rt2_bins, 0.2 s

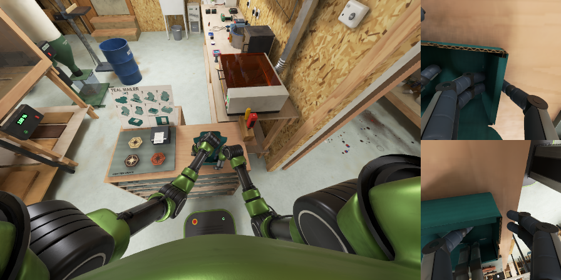R 449 -73 906, -13 37 -92, -99 3 15, 57, tips 0 -38 145, 12 36 147, -12 36 147. L 506 23 904, 8 -1 -100, 7 100 0, 18, tips 0 19 144, 12 -17 145, -12 -16 145. Base. Camera 94 -6 1762, 53 -5 -85, -9 -100 0

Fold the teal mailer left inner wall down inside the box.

0 128 128 128 128 128 128 106 128 128 128 128 128 128 128 128 128 128 130 129 128 128 128 252 128 127 127 128 128 127 128 128 128 128 128 128
